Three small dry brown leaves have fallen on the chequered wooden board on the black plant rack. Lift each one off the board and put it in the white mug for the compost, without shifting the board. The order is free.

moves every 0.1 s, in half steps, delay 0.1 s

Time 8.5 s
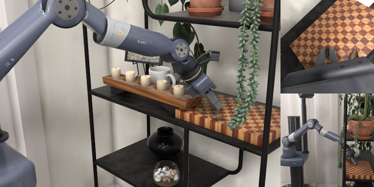C518 R561601521559579515525499403015e456518479

hold
R498498500500500500509
hold
R500492498502498498500
R499482496501498496500
R495470495503496493500
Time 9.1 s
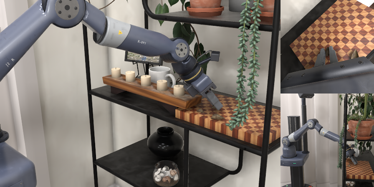C518 R561600520560578515525499403015e455516478

R489458498502494491500
R482446502504492489500
R471444510503490487500
R459448521504488489500
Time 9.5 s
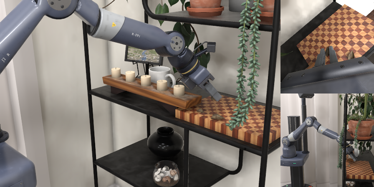C518 R559592521564574519529500404015e451511477

R448456533502488491500
R436464546503488493500
R428474556501486496500
R424482565500486500500
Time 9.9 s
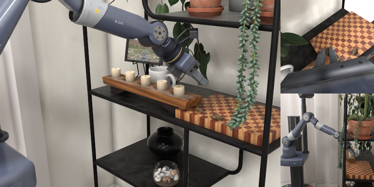C518 R548582528567569527538499407015e442501476

R422490574498484502500
R423496580499484504500
R426498585497484507500
R435500587494484511500
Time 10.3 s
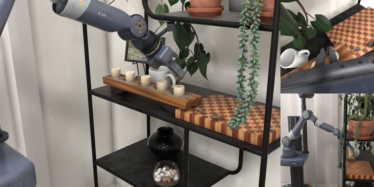C518 R532580544563570534548499412015e434497480

R445502587493486514500
R459502586491486514500
R473500583489486515500
R485500577489486517500
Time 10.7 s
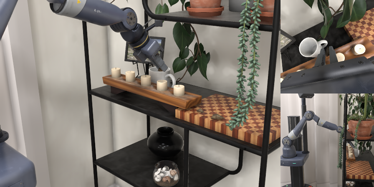C518 R520580563553577536557499418015e432500489

R494498569489488515500
R501496555490492512500
R504496538494494509500
R504498520497496505500
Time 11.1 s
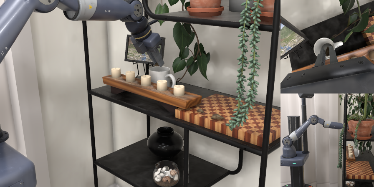C518 R519580579541585532564499423015e437512499

hold
hold
hold
R500498498
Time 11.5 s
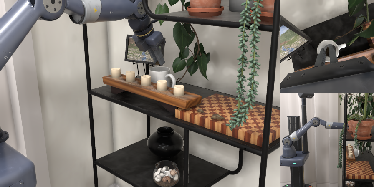C518 R519580581538587532566499424015e438516501

R502504500498500502500
R502516502496500503500
R505532503497502505500
R505542505495502507500
R507546505493500508500
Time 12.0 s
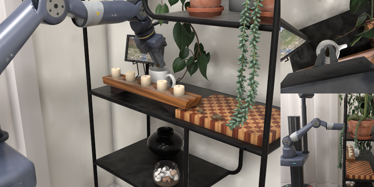C518 R520584582536588530565499424015e440520503

R505544505493500508500
R505538503495500505500
R504528501496500503500
R502514500498500502510
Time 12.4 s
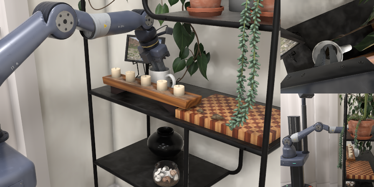C518 R521594583531591525565499424015e444530507

R500504498498500502506
R500498498500500500500
hold
hold
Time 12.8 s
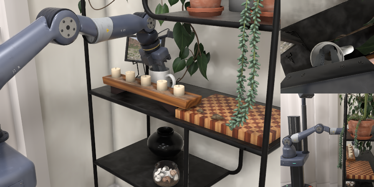C518 R522596583530592525565499424021e445533508

hold
hold
hold
hold
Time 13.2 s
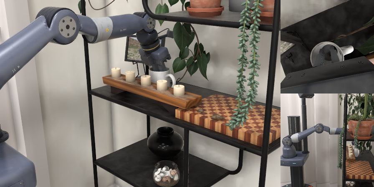C518 R522596584530592525565499424021e445533508

hold
hold
hold
hold
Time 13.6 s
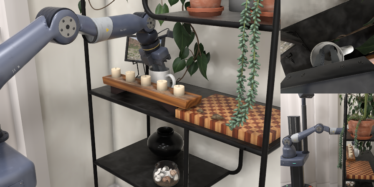C518 R522596584530592525565499424021e445533508

hold
hold
R498488498504498497500
R494474499507498492500
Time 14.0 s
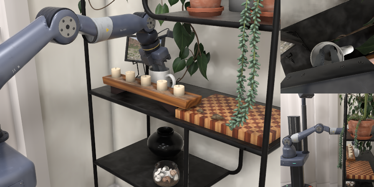C518 R522596584531592525565499424021e445533508

R489460496510496488500
R486454493511494485500
R485450485515492485500
R483452479517490482500
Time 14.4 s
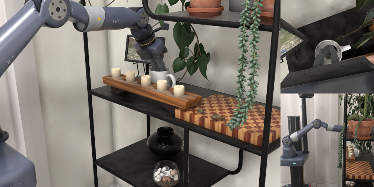C518 R520587583538587533568498427021e441521504

R484456464519488482500
R488464453519488484505
R495474440518486486500
R500482431514482487500
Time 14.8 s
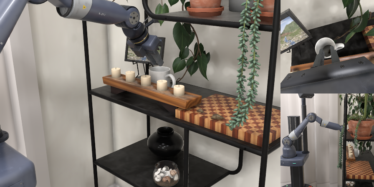C518 R517579575545575548574499433025e434505493

R510488420510480490500
R517494417507478494500
R527500413504476497500
R532504409502476500500
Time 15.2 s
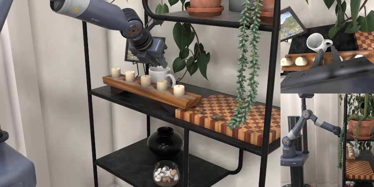C518 R521577555540569560584498446026e434496478

R536508409498474500500
R542514409494474501500
R545520415493474504500
R546528419489474504500
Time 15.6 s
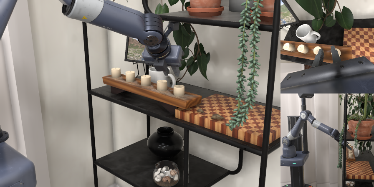C518 R529579538529571565592498461026e440498471

R547532423486476503500
R545532431488480502500
R543536440488480502500
R539536451486482503500
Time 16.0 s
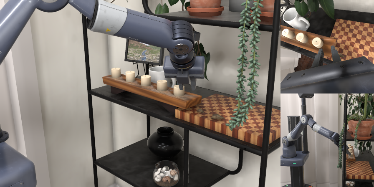C518 R539587522516577562597498478026e452507465

R533536462488486502500
R527532474490488500500
R517524484492492500500
R509514492496496501500
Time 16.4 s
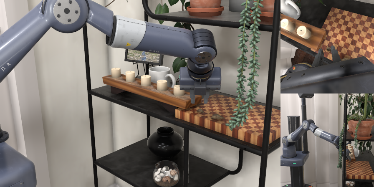C518 R546594514508582556599498489026e461518463

R502506498498498500500
hold
hold
hold
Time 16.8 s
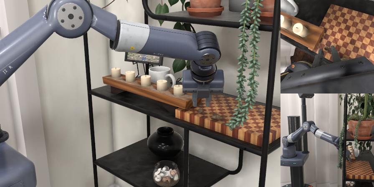C518 R547596514507583555600499490026e463521464

hold
hold
R498498500
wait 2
R499506506
R499514513502500500500
R499520516
R499518515502500500500
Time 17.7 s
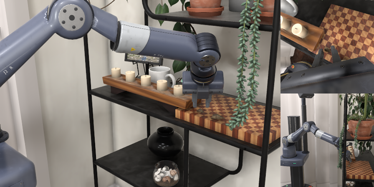C518 R547598515507583556600499490026e463522464

R498512511
R499506504
hold
hold
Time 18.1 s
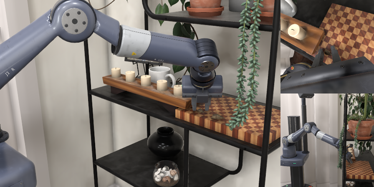C518 R547601518507582556600499490026e464524465

R498498498500500500497
hold
hold
R498498500500500500497
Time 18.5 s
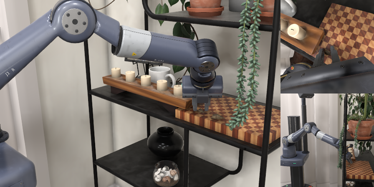C518 R547601518507582556600499490023e464524465

hold
R498500498500500500497
hold
R498498498500500500497
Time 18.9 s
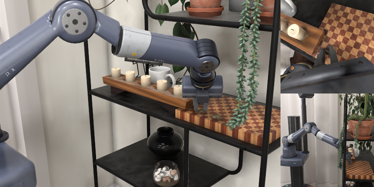C518 R547601518507582556600499490017e464524466

hold
R498498500500500500497
hold
hold
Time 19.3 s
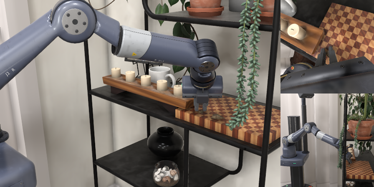C518 R547601518506582556600499490012e464524466

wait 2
R498498500500500500496
R498498500500500500509
hold
R500498498
hold
R498498498500500500509
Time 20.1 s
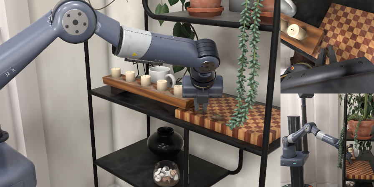C518 R547601518506582556600499490012e465524466

hold
R498498500500500500509
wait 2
R500488498504504499500
R502478500508508498500
R503464504512512498500
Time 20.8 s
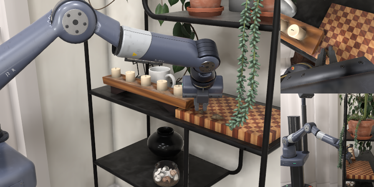C518 R547600518507582557599499489013e464524465

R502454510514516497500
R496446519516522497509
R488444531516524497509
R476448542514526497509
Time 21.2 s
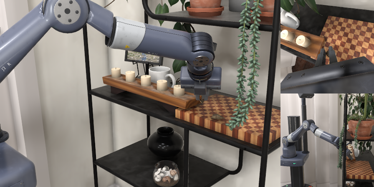C518 R548591520516576564597499477013e460516464

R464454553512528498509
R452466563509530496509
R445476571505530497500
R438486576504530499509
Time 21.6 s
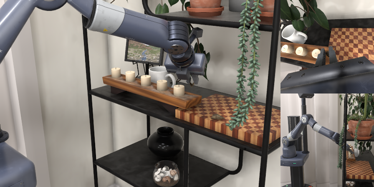C518 R539581534534569564589500454013e446502470

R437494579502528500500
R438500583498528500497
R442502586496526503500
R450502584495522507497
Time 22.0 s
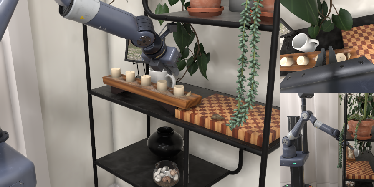C518 R526580552546569556577499436009e435498480

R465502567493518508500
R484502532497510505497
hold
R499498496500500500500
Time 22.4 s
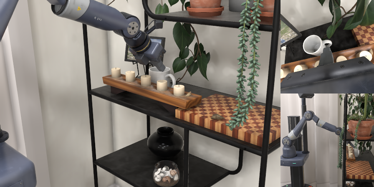C518 R520581563549572549570500429000e433499485

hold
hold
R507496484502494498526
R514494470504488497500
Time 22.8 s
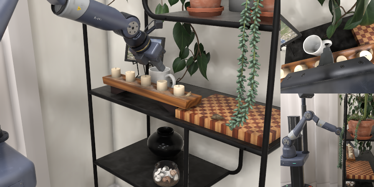C518 R520581563549572549570500429000e433499485

R525494456505482495500
R534496446507476494500
R542496436507470494500
R546496435507466494500
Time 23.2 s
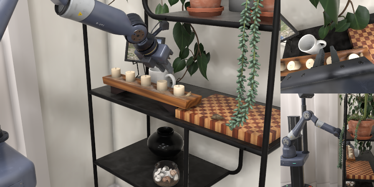C518 R526580555545569557579500438025e436499479

R548498437505462495500
R548504439504462497500
R546510445502464498500
R542516454500466500500
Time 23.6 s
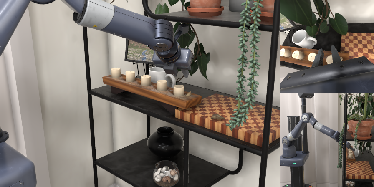C518 R537581539527565571594500465026e451507469

R532522467498470500500
R522528479496474501500
R510528490494480499500
R502522500494488499500
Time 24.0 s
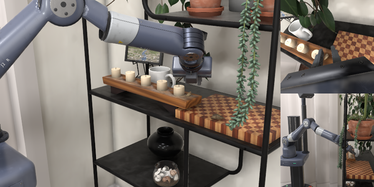C518 R544586533512567574599500484026e459516467

R498510502
R498502500500498500500
hold
hold
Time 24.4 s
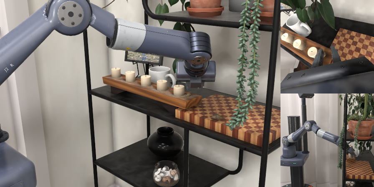C518 R544589533508568572599499490026e462520468

R496504509
R494510518498500500500
R494512518
R495510515
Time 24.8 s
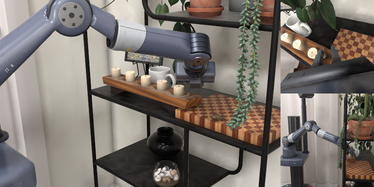C518 R544590535508569572600499490026e462521469

R498510511
R499506506
hold
hold
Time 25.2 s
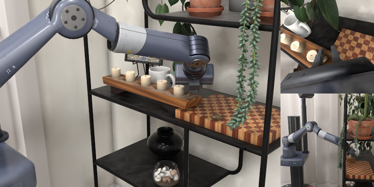C518 R543593537508569572600499490026e462522471

R497498495
R498498488
R496498482
R495498478
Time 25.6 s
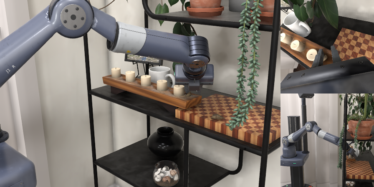C518 R543592536508569572600499490026e462522470

R496498480
R494500483
R494500489
R493498495
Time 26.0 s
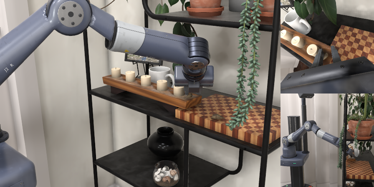C518 R542593532508569572600499490026e462520468

R494498499
hold
hold
hold
R497498496498512500500
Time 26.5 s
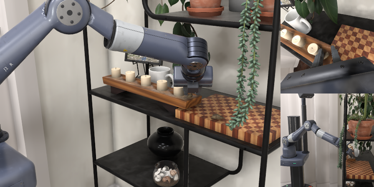C518 R542592532508569572600499490026e461519468

R497498495496526501500
R497498495494534501500
R497500496494536501500
R497500496492538502500
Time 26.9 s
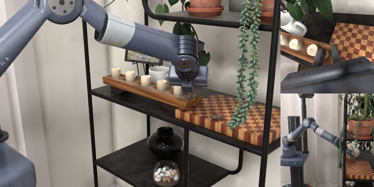C518 R542593531520571567596500471026e457514468

R497500496492538502500
R498500498495536503500
R498500498495532503500
R498500498496520503500
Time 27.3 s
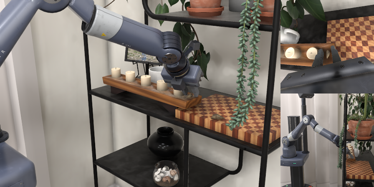C518 R542593531536575556584500446026e451508471

hold
hold
R498498498500500500497
hold
